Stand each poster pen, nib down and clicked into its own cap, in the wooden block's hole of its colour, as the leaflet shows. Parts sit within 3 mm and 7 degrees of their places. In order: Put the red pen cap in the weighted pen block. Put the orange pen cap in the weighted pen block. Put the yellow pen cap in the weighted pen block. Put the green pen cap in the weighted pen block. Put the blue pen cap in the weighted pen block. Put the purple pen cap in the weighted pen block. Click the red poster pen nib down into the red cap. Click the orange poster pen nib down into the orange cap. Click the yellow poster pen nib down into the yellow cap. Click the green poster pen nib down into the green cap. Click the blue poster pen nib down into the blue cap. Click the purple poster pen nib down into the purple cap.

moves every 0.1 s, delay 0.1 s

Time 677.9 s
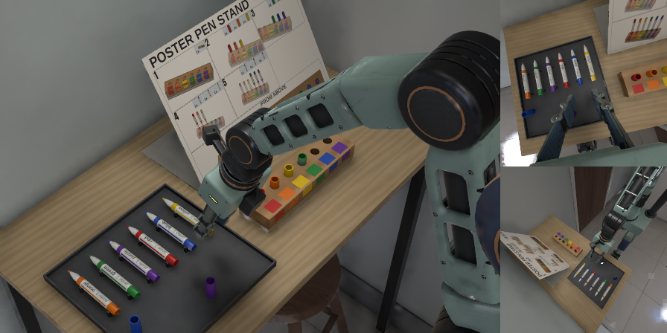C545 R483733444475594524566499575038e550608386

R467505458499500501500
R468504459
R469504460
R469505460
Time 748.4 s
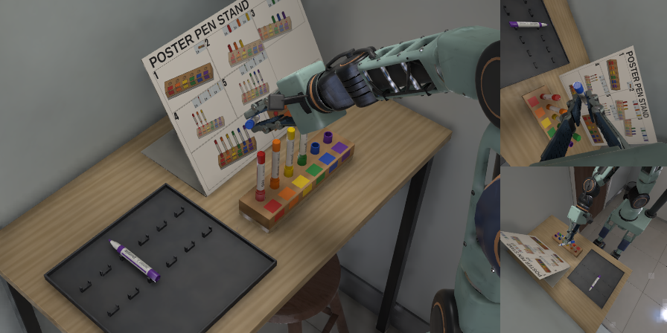C545 R509705489447571547468433567014e571606388

R537482525474535523500
R537482526473536523500
R535484525474534522500
R534487524476532521500
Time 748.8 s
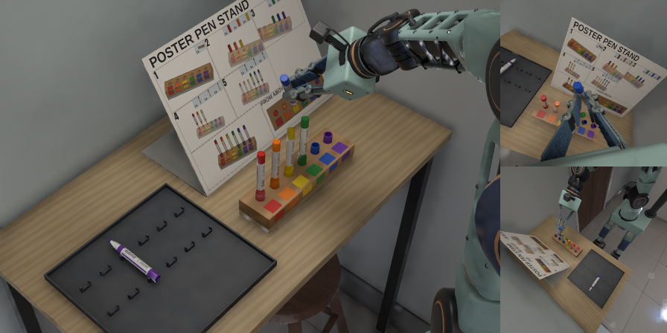C545 R525697500448572546530464589014e573606391

R527497519481526517500
R520510514486520512500
R511525509492512508500
R505536505497506504500e508506520
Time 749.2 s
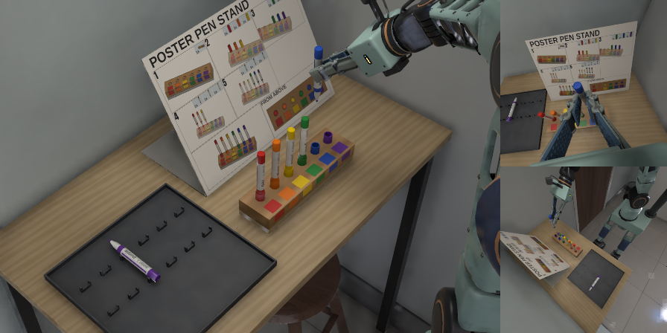C545 R536697507448572546563495578014e575607396

R502542501
R501541500
R500535499
R500526500
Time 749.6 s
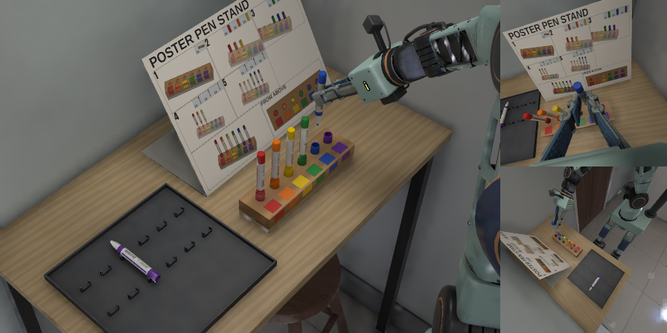C545 R537716508448571547567500575014e579611408

R500516499
R500508500
hold
hold
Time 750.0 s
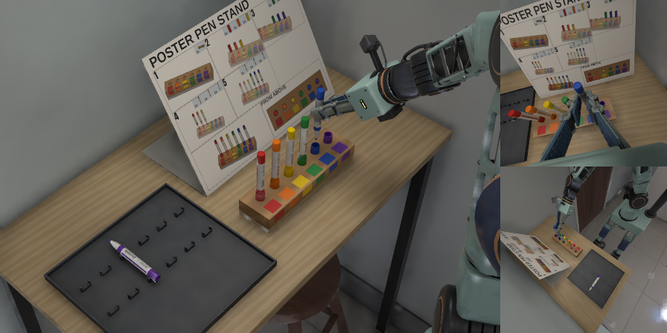C545 R537722508448571547566500575014e579613410

hold
hold
hold
R500502500
R500505500
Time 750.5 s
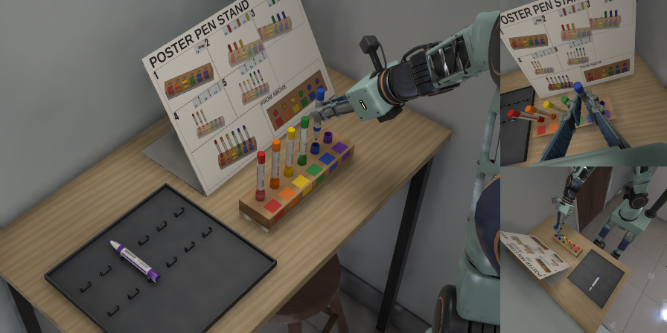C545 R537722508448571547566500575014e579613411

R500509500
R500512500
R500514500
R500515500
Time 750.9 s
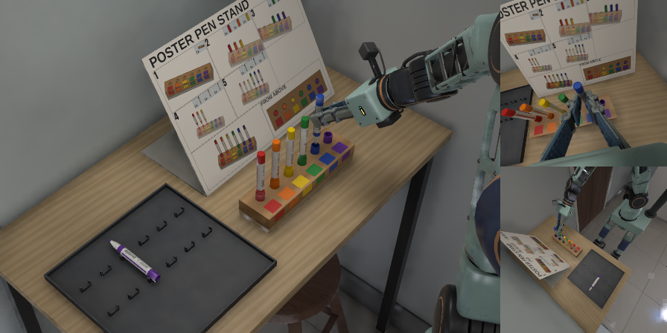C545 R537726508448571547566500575014e580614413

R500514500
R500512500
R500510500e506504507
R500508501
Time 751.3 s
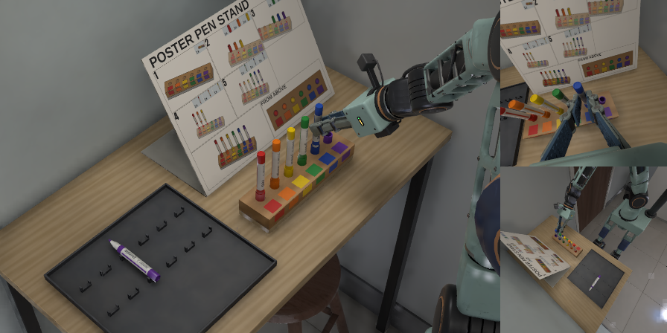C545 R537733508448571547566500575014e582617418

R501506501
R501506500
hold
hold
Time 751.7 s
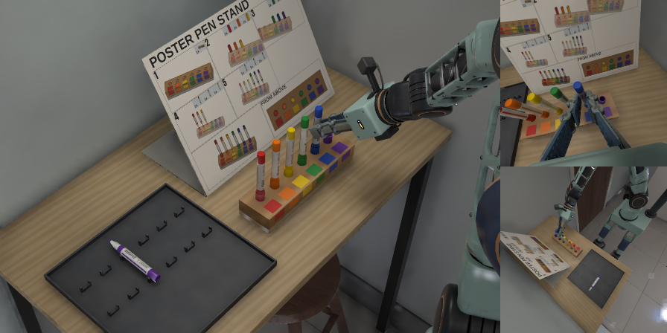C545 R537733508447570547566500575013e583617419

R500503500
R500501500499500499514
hold
hold
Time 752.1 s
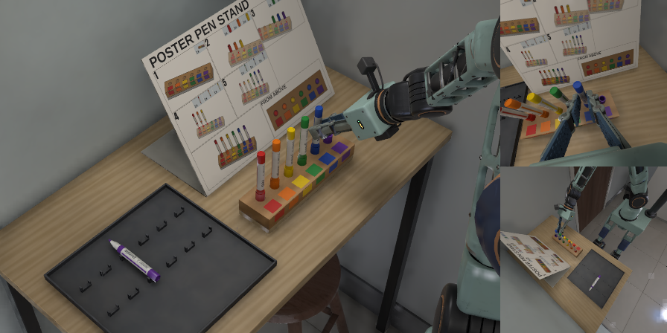C545 R537733508447571547566500575026e583617418

hold
R501499500
R503498497
R507497494
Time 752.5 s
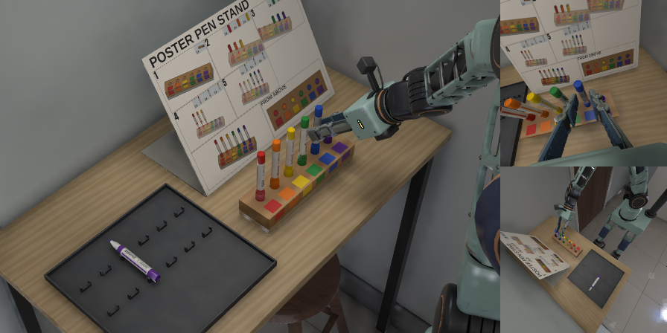C545 R537733508448571547566500575028e583617418

R512494488500500499500
R514493482501497498500
R508494475504491494500
R498497470507484490500
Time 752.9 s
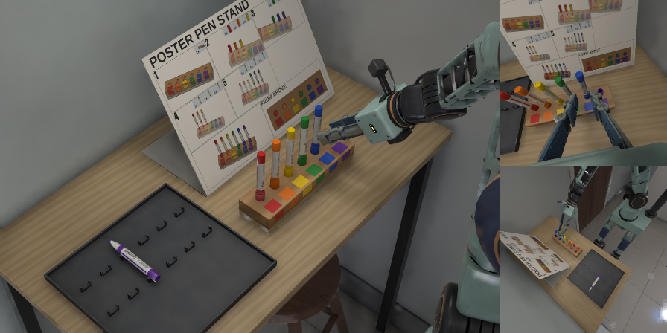C545 R542731500448572546562495578028e583613411

R483501465511474484500
R472505462515467480500
R466507462516465478500
R465508461516465477500
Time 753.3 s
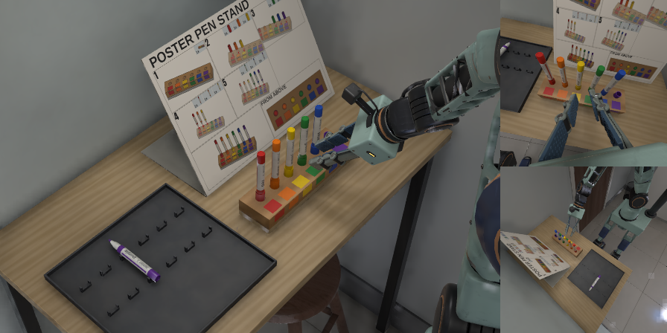C545 R534731486449577539524469592028e579610405

R464508460517463476500
R463508460517462477500
R460508461518462477500
R458508466519463479500
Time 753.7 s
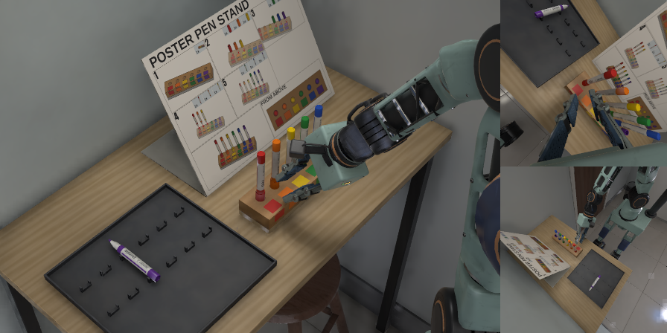C545 R515735467459585534452448571028e570607395

R452508471521463481500
R447508475523463483500e484505512
R444507479524464485500e477507517
R441505481524464486500e472510519
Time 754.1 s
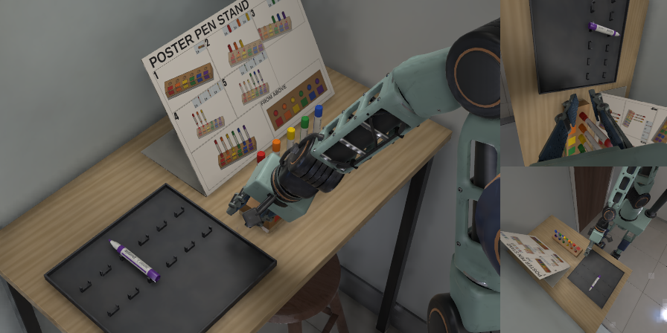C545 R496738457462583540415451522028e565608398

R439506482525463486500e468513520
R440506482525463487500e464515518
R441507481525464487500e463516515
R447508484522467488500e465517512
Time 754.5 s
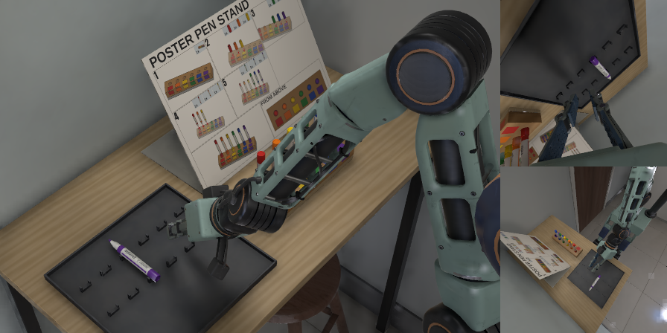C545 R467741449454575548416480450028e546615407

R459508488517474491500
R472508492512482494500
R485507496506490497500
R495506500502496499500
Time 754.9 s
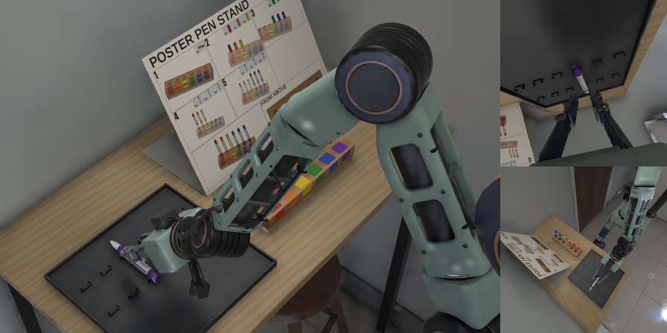C545 R453745444448571547433500426028e537621409

R499503501
hold
hold
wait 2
R500504500
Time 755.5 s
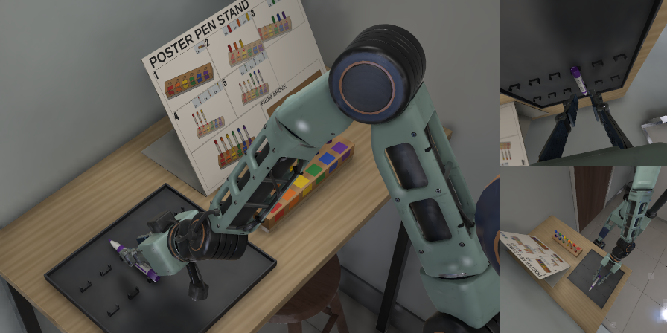C545 R453746445447571547434500425028e536621410

R500509501
R500515501
R500519501
R500516500
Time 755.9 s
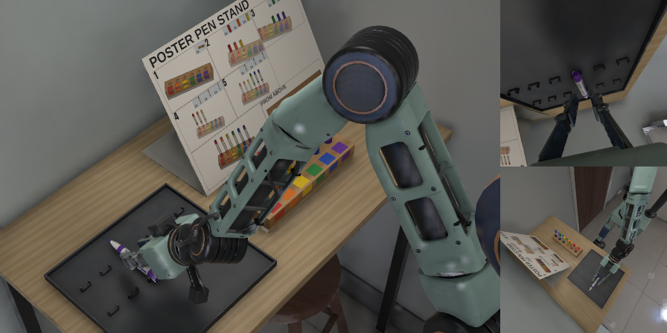C545 R453749445447571547434500425028e534624413

R500511500
hold
hold
hold
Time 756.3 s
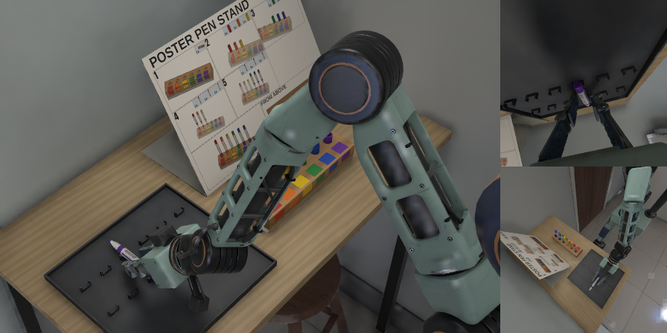C545 R453754445447571547434500425028e532627417

R501501500500500500472
hold
R500500500
hold
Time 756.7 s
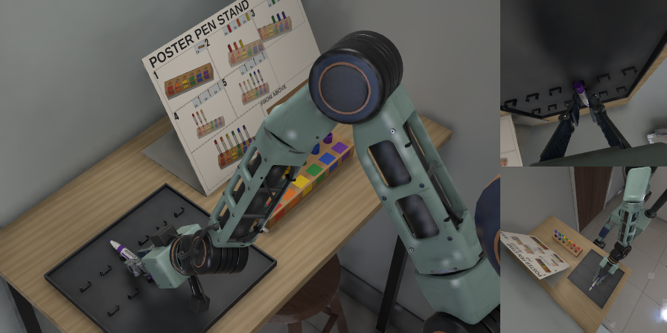C545 R453755445447571547434500425014e532628417

hold
hold
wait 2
R500496501
R502491502499502501500
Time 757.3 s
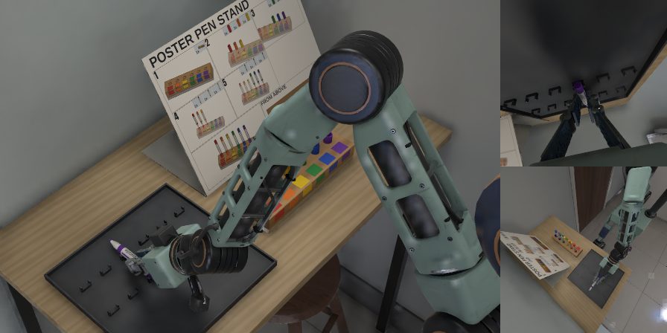C545 R453754445447571547434500425014e532627416

R507483505497505503500
R514476510493510507500
R523469518487516511500
R531466525483521514500
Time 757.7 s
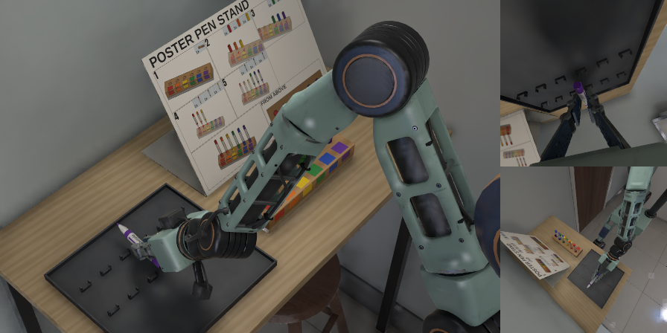C545 R459744449447571547424485437013e543620413

R536465530481525517500
R539466532480528519500
R538469531480527518500
R535471528481525516500
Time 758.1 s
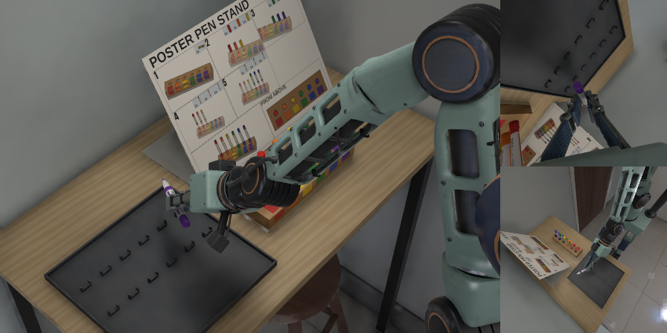C545 R474731461447571547415454473014e559613409

R533472527483524515500
R531474525484522514500
R532474526484522515500
R534475528483523516500
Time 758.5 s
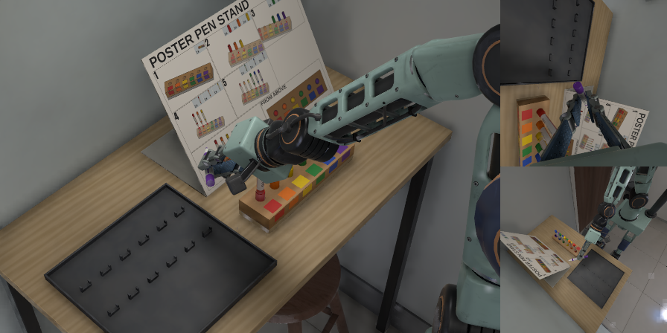C545 R489718473448571547429433522013e576608399

R535476529482525516500
R539476532480527518500
R542477534478529520500
R545479537477531521500
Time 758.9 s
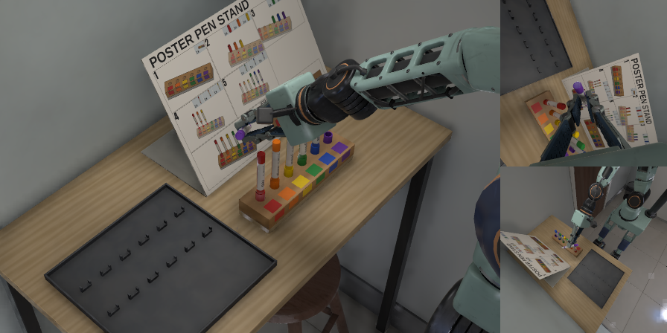C545 R504709484447571547460431560014e582607395

R545481537476532521500
R545481537476533521500
R547481538476533521500
R545484536477531521500
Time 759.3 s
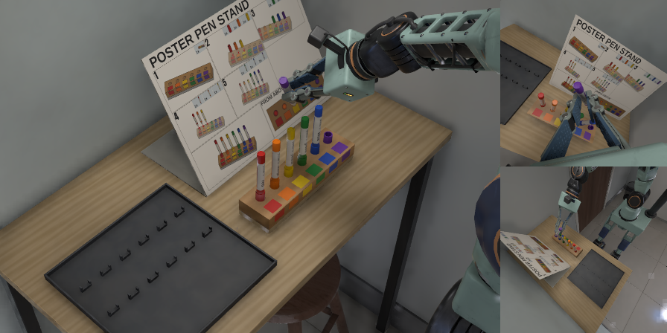C545 R524700500447571547517455588014e582607393

R542487533478529520500e514506517
R536495529481526517500e515508518
R527509522486520512500e514508519
R517522515491513508500e513509519
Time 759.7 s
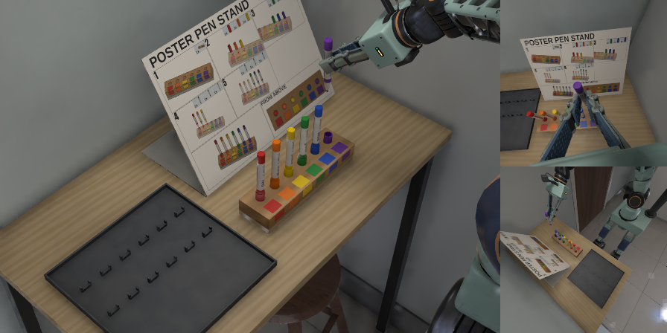C545 R541696513447571547559492580014e587610400

R508533507496507504500e514510518
R502539501
R501539500
R501535500
